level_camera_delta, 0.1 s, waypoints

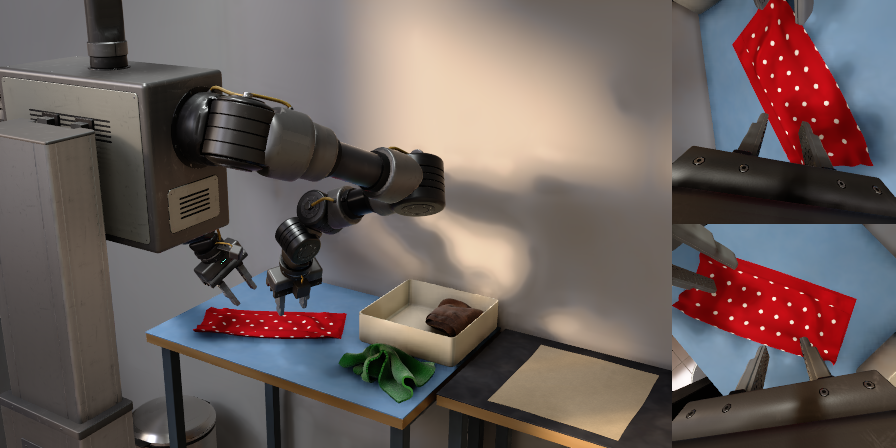R -104 754 1675, -10 89 44, 89 -12 44, 44. L -220 757 1755, 46 86 24, -67 50 -55, 44. Base. Camera 1640, 0 32 95, 100 1 0

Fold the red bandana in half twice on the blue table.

R484509505494517502500 L518508513491525517500 B500500500
